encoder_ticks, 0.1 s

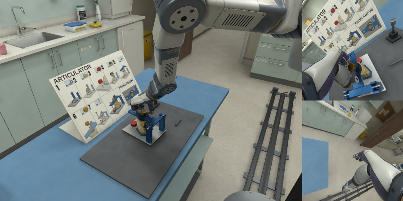R joints 106 15 -74 86 -111 99 -114, 583 1 538, 0 0 -100, 100 0 0, 96, tips 15 -12 123, 21 106 124, 4 106 125, -13 107 122, -28 104 102. L joints -14 102 -43 112 7 -34 123, 351 555 102, 0 0 -100, -81 -59 0, 11, tips 18 -28 106, 18 -64 107, 6 -44 66, -9 -41 58, -21 -40 53. Torso joints 875. Base. Camera -317 792 630, 78 -32 -54, -38 -92 0
3255,2223,1210,3031,785,3170,756,96,15,-12,123,21,106,124,4,106,125,-13,107,122,-28,104,102,1889,3211,1554,3322,2123,1657,3446,11,18,-28,106,18,-64,107,6,-44,66,-9,-41,58,-21,-40,53,875,0,0,2048

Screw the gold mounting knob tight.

3255,2223,1210,3031,786,3170,756,96,15,-12,123,21,106,124,4,106,125,-13,107,122,-28,104,102,1995,3218,1427,3265,1837,1857,3505,0,19,-39,102,20,-52,102,6,-44,64,-10,-42,56,-21,-40,51,875,0,0,2048
